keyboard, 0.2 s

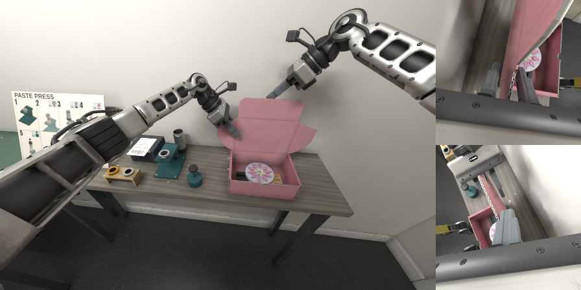R 169 171 454, -57 79 22, 37 0 93, 0. L 70 297 451, 66 74 -8, -11 0 -99, 27. Base. Head 6 39. Camera 473, 0 63 78, 100 0 0

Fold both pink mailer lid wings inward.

R> f8 s1 L> d3 f3 x22
